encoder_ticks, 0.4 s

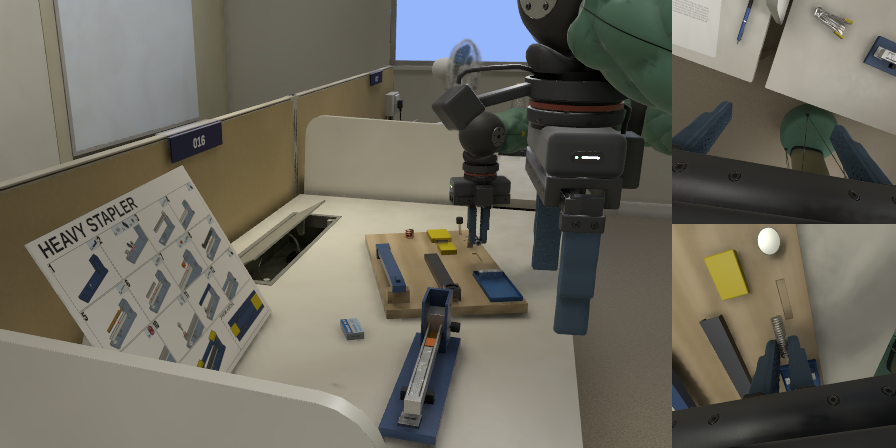R joints 100 77 -97 123 -86 92 -55, 599 -430 82, -2 1 -100, -98 -19 2, 11. L joints 110 69 -81 120 -70 109 -125, 588 370 311, 0 0 -100, 0 -100 0, 110. Torso joints 459. Camera 678 847 500, 16 -94 -30, -99 -16 0
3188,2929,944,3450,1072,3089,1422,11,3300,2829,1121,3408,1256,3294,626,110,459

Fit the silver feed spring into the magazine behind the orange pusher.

3230,2832,963,3455,1124,3112,1563,7,3299,2830,1121,3410,1255,3292,626,110,461
